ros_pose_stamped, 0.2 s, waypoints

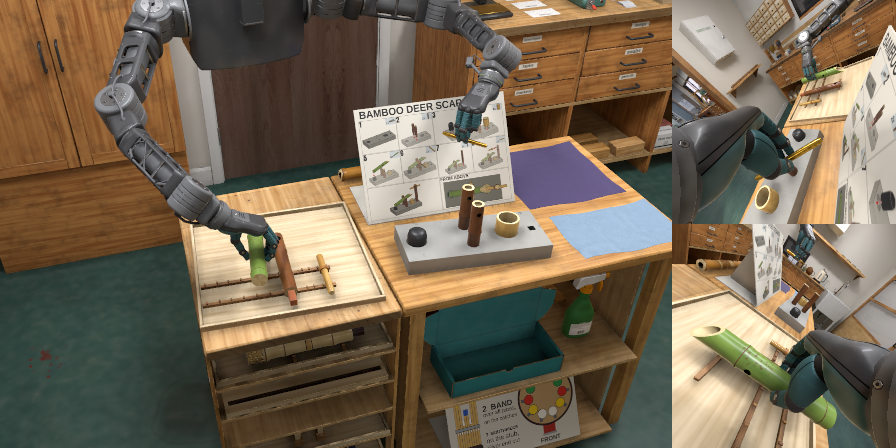R 652 -173 822, 2 12 -99, 14 98 12, 29, tips 17 25 124, 20 69 125, 4 69 125, -13 68 121. L 569 405 960, 11 -16 -98, -54 82 -19, 5, tips 14 -37 124, 24 -56 126, 6 -57 126, -10 -42 56. Base. Camera 1867 -436 1786, -76 29 -58, 36 93 -2
right_pose: {position: {x: 0.6517, y: -0.1729, z: 0.8217}, orientation: {x: 0.068, y: 0.996, z: 0.058, w: 0.006}}
right_gripper: {position: 0.0290}
right_thumb: {thumb_x: 0.0170, thumb_y: 0.0250, thumb_z: 0.1241}
right_index: {index_x: 0.0202, index_y: 0.0694, index_z: 0.1251}
right_middle: {middle_x: 0.0041, middle_y: 0.0688, middle_z: 0.1249}
right_ring: {ring_x: -0.0126, ring_y: 0.0681, ring_z: 0.1209}
left_pose: {position: {x: 0.5690, y: 0.4050, z: 0.9600}, orientation: {x: -0.283, y: 0.954, z: -0.091, w: 0.029}}
left_gripper: {position: 0.0048}
left_thumb: {thumb_x: 0.0145, thumb_y: -0.0367, thumb_z: 0.1245}
left_index: {index_x: 0.0237, index_y: -0.0562, index_z: 0.1258}
left_middle: {middle_x: 0.0061, middle_y: -0.0568, middle_z: 0.1256}
left_ring: {ring_x: -0.0100, ring_y: -0.0422, ring_z: 0.0560}
base: {forward: 0.0000, left: 0.0000, turn_left: 0.000}

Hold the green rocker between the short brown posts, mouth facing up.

right_pose: {position: {x: 0.6515, y: -0.1724, z: 0.8571}, orientation: {x: 0.070, y: 0.996, z: 0.061, w: 0.003}}
right_gripper: {position: 0.0144}
right_thumb: {thumb_x: 0.0193, thumb_y: 0.0599, thumb_z: 0.1099}
right_index: {index_x: 0.0200, index_y: 0.0484, index_z: 0.1182}
right_middle: {middle_x: 0.0047, middle_y: 0.0578, middle_z: 0.1212}
right_ring: {ring_x: -0.0126, ring_y: 0.0644, ring_z: 0.1203}
left_pose: {position: {x: 0.5691, y: 0.4051, z: 0.9595}, orientation: {x: -0.279, y: 0.955, z: -0.091, w: 0.029}}
left_gripper: {position: 0.0000}
left_thumb: {thumb_x: 0.0166, thumb_y: -0.0518, thumb_z: 0.1194}
left_index: {index_x: 0.0225, index_y: -0.0488, index_z: 0.1229}
left_middle: {middle_x: 0.0055, middle_y: -0.0501, middle_z: 0.1226}
left_ring: {ring_x: -0.0099, ring_y: -0.0418, ring_z: 0.0567}
